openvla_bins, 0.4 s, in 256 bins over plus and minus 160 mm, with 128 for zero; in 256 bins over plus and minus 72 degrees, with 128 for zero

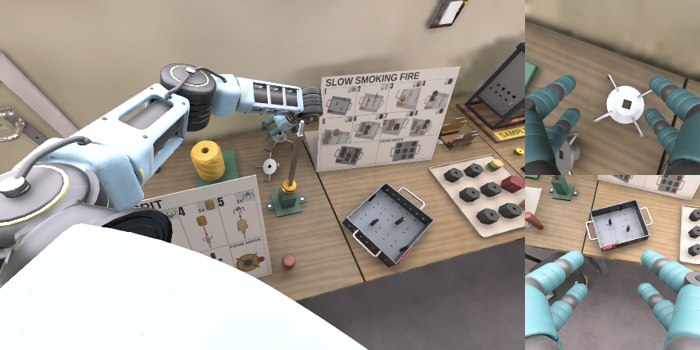R 457 160 251, -25 -8 97, 92 -33 21, 53, tips 19 -35 131, 19 34 131, -19 35 131, -19 -35 131. L 49 -171 773, -32 5 95, 83 -46 30, 68, tips 19 42 131, 19 -42 131, -19 -42 131, -19 42 131. Base. Head 32 57. Camera 675, 0 -54 -84

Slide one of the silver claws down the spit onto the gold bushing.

128 128 128 128 128 128 121 128 128 128 128 128 128 128 128 128 128 128 128 111 151 103 123 109 89 157 128 128 128 128 128 128 128 128 128 128 128 128 128 128 128 128 128
